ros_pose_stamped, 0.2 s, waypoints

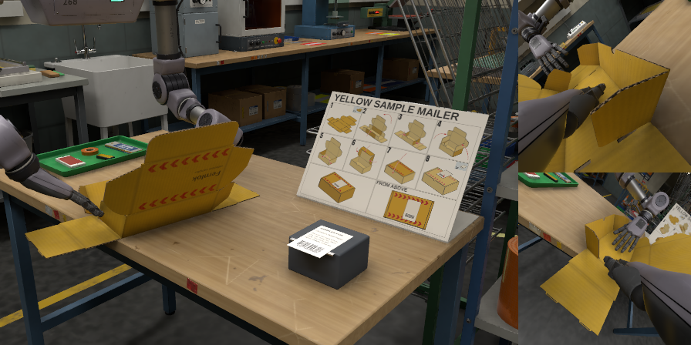R 360 -261 858, 1 -14 -99, -9 99 -14, 29, tips 56 104 74, 30 143 97, 5 153 103, -20 145 98, -44 122 85. L 311 91 796, 1 5 -100, 0 100 5, 29, tips 56 -104 74, 30 -143 97, 5 -153 103, -20 -145 98, -44 -122 86. Base. Camera 1436 -554 1342, -74 59 -33, 62 78 0
right_pose: {position: {x: 0.3603, y: -0.2613, z: 0.8583}, orientation: {x: -0.046, y: 0.996, z: -0.072, w: 0.004}}
right_gripper: {position: 0.0294}
right_thumb: {thumb_x: 0.0557, thumb_y: 0.1035, thumb_z: 0.0740}
right_index: {index_x: 0.0303, index_y: 0.1433, index_z: 0.0968}
right_middle: {middle_x: 0.0050, middle_y: 0.1527, middle_z: 0.1027}
right_ring: {ring_x: -0.0201, ring_y: 0.1450, ring_z: 0.0976}
right_little: {little_x: -0.0443, little_y: 0.1221, little_z: 0.0854}
left_pose: {position: {x: 0.3113, y: 0.0907, z: 0.7963}, orientation: {x: 0.001, y: 1.000, z: 0.026, w: 0.006}}
left_gripper: {position: 0.0291}
left_thumb: {thumb_x: 0.0557, thumb_y: -0.1040, thumb_z: 0.0743}
left_index: {index_x: 0.0303, index_y: -0.1431, index_z: 0.0971}
left_middle: {middle_x: 0.0050, middle_y: -0.1529, middle_z: 0.1027}
left_ring: {ring_x: -0.0201, ring_y: -0.1448, ring_z: 0.0977}
left_little: {little_x: -0.0442, little_y: -0.1217, little_z: 0.0856}
base: {forward: 0.0000, left: 0.0000, turn_left: 0.000}

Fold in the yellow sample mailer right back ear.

right_pose: {position: {x: 0.3235, y: -0.2313, z: 0.8593}, orientation: {x: 0.085, y: 0.994, z: -0.072, w: -0.006}}
right_gripper: {position: 0.0300}
right_thumb: {thumb_x: 0.0556, thumb_y: 0.1036, thumb_z: 0.0740}
right_index: {index_x: 0.0304, index_y: 0.1433, index_z: 0.0967}
right_middle: {middle_x: 0.0050, middle_y: 0.1547, middle_z: 0.1007}
right_ring: {ring_x: -0.0203, ring_y: 0.1449, ring_z: 0.0976}
right_little: {little_x: -0.0439, little_y: 0.1219, little_z: 0.0856}
left_pose: {position: {x: 0.3087, y: 0.0952, z: 0.7886}, orientation: {x: 0.005, y: 0.998, z: 0.060, w: -0.001}}
left_gripper: {position: 0.0140}
left_thumb: {thumb_x: 0.0558, thumb_y: -0.1043, thumb_z: 0.0745}
left_index: {index_x: 0.0305, index_y: -0.1423, index_z: 0.0970}
left_middle: {middle_x: 0.0050, middle_y: -0.1311, middle_z: 0.1209}
left_ring: {ring_x: -0.0200, ring_y: -0.1448, ring_z: 0.0977}
left_little: {little_x: -0.0442, little_y: -0.1216, little_z: 0.0857}
